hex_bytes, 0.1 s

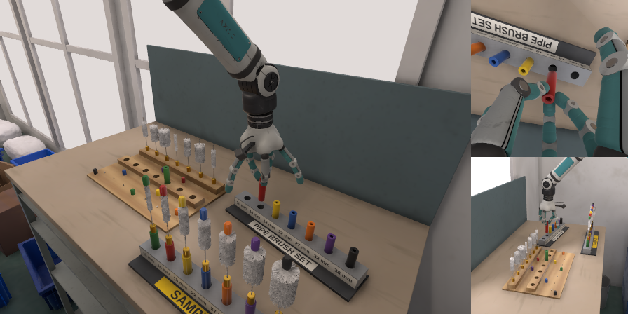R 79 385 610, 11 99 1, -9 0 100, 12, tips 0 -15 147, 90 -29 145, 8 11 146, -9 11 146, -89 -29 145. Base. Camera 517, 1 47 88, 100 -2 0

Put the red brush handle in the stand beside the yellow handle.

80580082080E8087FEFFF800800800800800800800800800800800800800800800800800800
